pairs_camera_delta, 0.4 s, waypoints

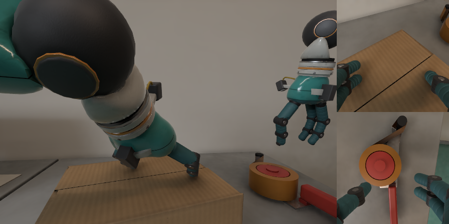R 306 62 396, -4 96 28, 97 -4 25, 65, tips 0 -42 146, 12 40 147, -12 40 147. L -13 94 298, 20 59 78, 94 10 -32, 97, tips 0 58 146, 12 -57 147, -12 -55 147. Base. Camera 244, 0 -100 -9

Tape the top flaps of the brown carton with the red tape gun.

R: position x=+6 y=+34 z=-21 rotation rx=+0.0 ry=-0.2 rz=+0.0 grip=-11 thumb thumb_x=+0 thumb_y=+5 thumb_z=+0 index index_x=+0 index_y=-5 index_z=+0 middle middle_x=+0 middle_y=-5 middle_z=+0 | L: position x=-1 y=+7 z=+1 rotation rx=-0.7 ry=-0.3 rz=+0.6 grip=-4 thumb thumb_x=+0 thumb_y=-2 thumb_z=+1 index index_x=+0 index_y=+0 index_z=+0 middle middle_x=+0 middle_y=+3 middle_z=+1 | base forward=+0 left=+0 turn_left=+0.0
